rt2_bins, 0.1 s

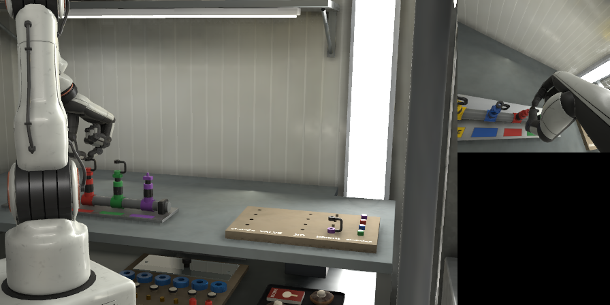R 400 412 141, 0 0 -100, 99 12 0, 1, tips 24 50 155, 26 81 157, 9 64 89, -14 61 80, -31 59 73. Base. Camera -445 -993 472, 69 70 -19, 71 -70 1

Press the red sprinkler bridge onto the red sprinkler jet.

0 128 128 128 128 128 128 245 128 127 128 128 129 128 128 128 128 128 128 128 128 128 128 128 128 128
